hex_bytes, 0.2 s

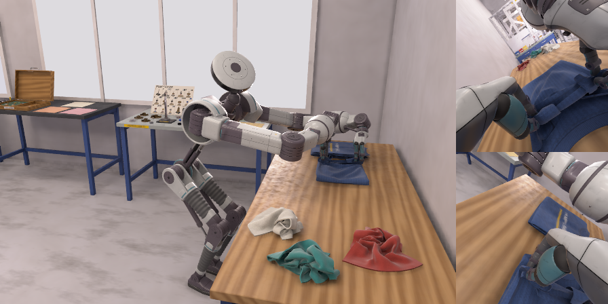R 564 729 2128, -6 97 -24, 24 25 94, 1, tips 20 47 154, 27 68 154, 5 68 155. L 754 728 2080, -6 97 -24, 25 25 94, 0, tips 21 -41 153, 30 -61 154, 4 -60 154. Base. Camera 1587, 0 31 95, 100 0 0

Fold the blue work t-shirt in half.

8028388528128007FDFFF8008008008008008008008008007FB83B85080D80B7FDFFF800800800800800800800800800800800800
